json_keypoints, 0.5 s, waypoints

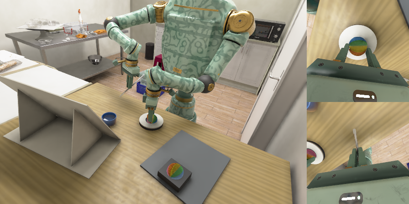R 385 -149 97, 10 -2 -99, -23 -97 0, 6. L 444 76 44, 1 0 -100, 84 54 1, 52. Base. Camera 967 501 554, -66 -53 -54, -66 75 7
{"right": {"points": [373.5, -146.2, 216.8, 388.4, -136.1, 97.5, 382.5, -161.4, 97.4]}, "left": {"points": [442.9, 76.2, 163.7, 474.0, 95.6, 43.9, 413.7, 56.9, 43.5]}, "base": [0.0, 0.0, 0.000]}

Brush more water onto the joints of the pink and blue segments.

{"right": {"points": [373.5, -146.2, 216.8, 387.7, -139.0, 97.5, 383.1, -158.5, 97.4]}, "left": {"points": [443.6, 76.1, 166.3, 474.3, 95.3, 46.6, 414.7, 57.1, 46.1]}, "base": [0.0, -0.1, 0.000]}
